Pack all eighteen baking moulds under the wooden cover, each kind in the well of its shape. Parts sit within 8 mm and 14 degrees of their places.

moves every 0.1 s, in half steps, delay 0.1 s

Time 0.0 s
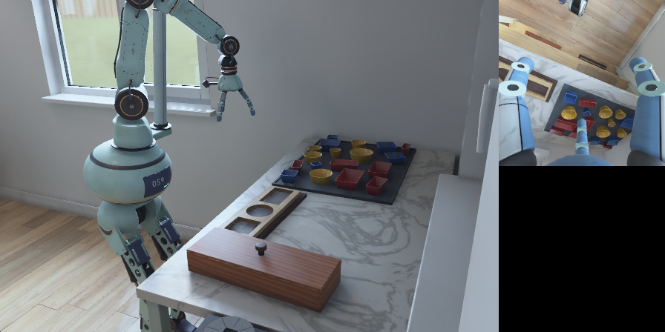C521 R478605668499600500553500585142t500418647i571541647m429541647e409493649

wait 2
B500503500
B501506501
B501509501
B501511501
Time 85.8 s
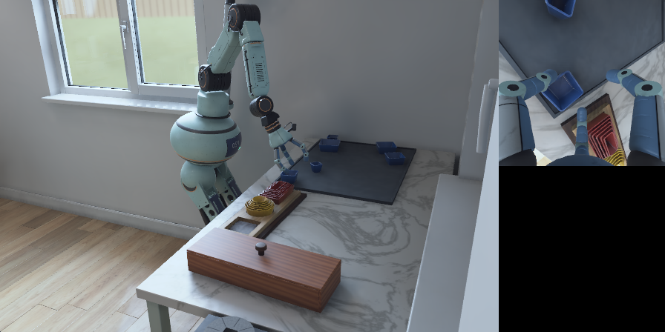C521 R535653650546587484512476404081t500451646i542524647m458524647e494519697

R492524503
R494528502
R496528501500502500500
R500518500
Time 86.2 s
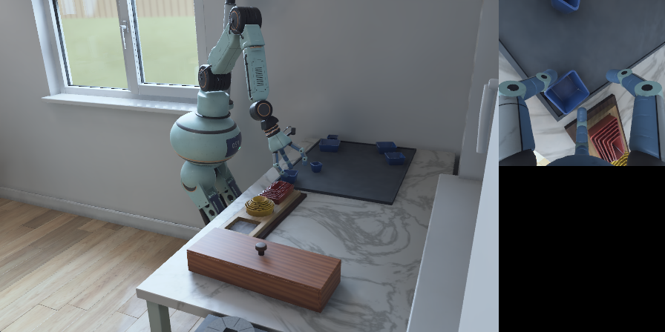C521 R534658650545588484511477403081t500451646i542524647m458524647e495522694

hold
hold
hold
R497502499t500512500i490494500m510494500
R497504499501498502500
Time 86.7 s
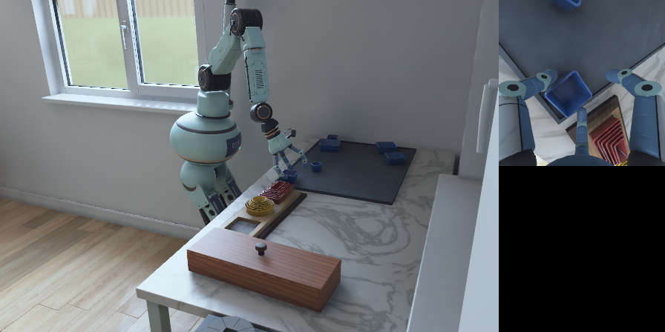C521 R534659650545588484511477403080t500452646i542524647m459524647e496523693

Rt500512500i490494500m510494500
Rt500501499i498499499m502498499
Rt500504498i495497498m507493497
Rt500508498i491495497m513489496
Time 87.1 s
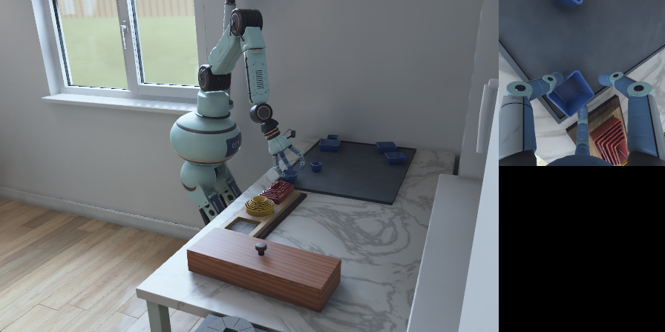C521 R534660650544588484512477403063t500459647i532518646m465522647e496524693

Rt500510498m511491497
R500498500t500514498i491495498m513489497
R500488500t500514497m511487496
R501474502
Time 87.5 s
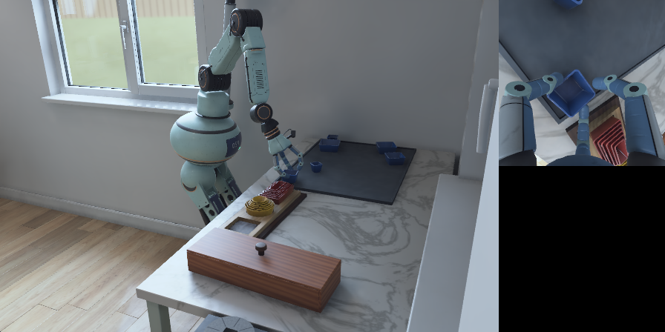C521 R534660650544588484512477403053t500461646i522513643m468523646e496524693

R503454503t500512497m511485496
R510442505
R537446514500496500500m510484496
R568460524500494500500
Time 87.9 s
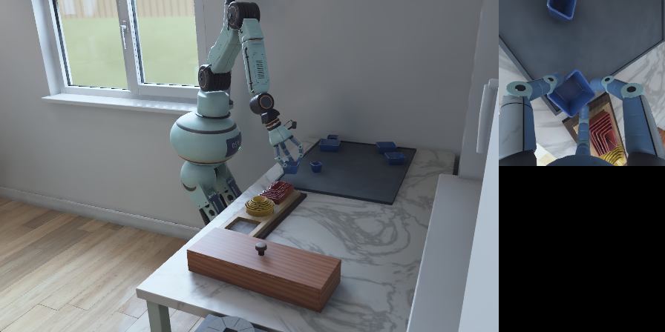C521 R536649651544588484512477404051t500461646i520511643m468523646e494517698

R590478531501494502500
R602488536500492500500
R605496537502490499500
R607498538502490499500m510483496
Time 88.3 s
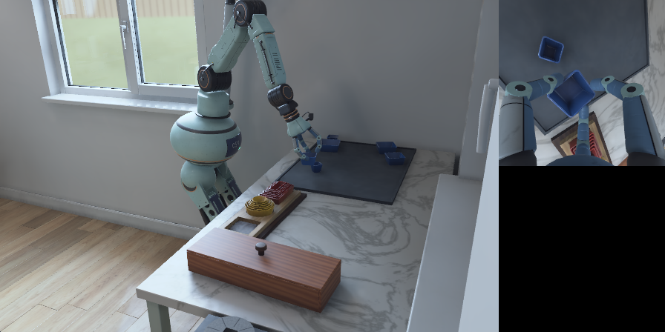C521 R556645657545588487517477404051t500461646i520511643m468523646e500516706

R605498537500492500500
R605498537499492498500
R605498537501492497500
R604500535502492499500
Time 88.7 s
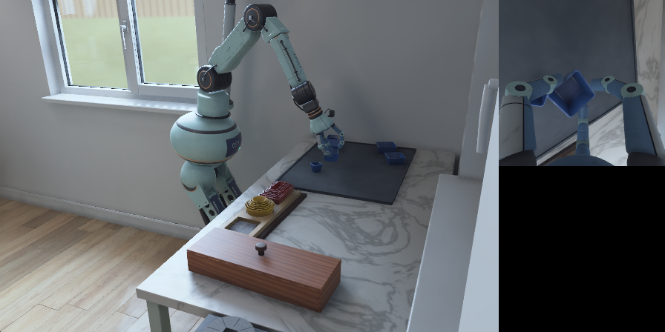C521 R579645665546588490524477406051t500461646i520511643m467522646e510520709

R606498536500492500500
R605498537500492500500
R605498537499492498500
R604498535499492498500
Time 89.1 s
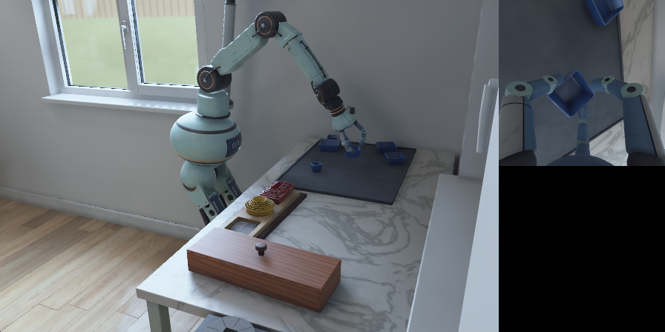C521 R602645672546589493530477407051t500461646i520511643m467522646e521527713

R604498535501492497500m510483496
R606498536502492499500
R605500537500492500500
R602500536499492498500
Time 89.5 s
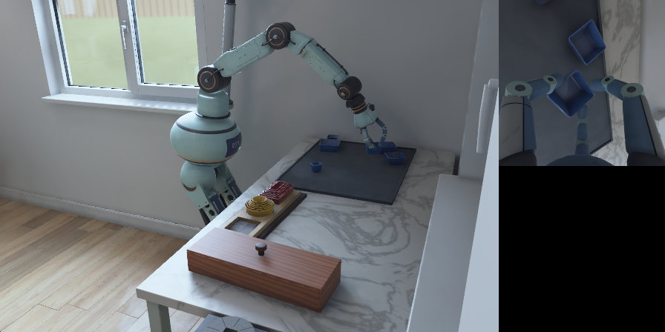C521 R625645680546589496535478409052t500461646i520511643m466521647e531538716

R597504533499492498500
R582508528499494498500
R558512520499496498500
R531512510
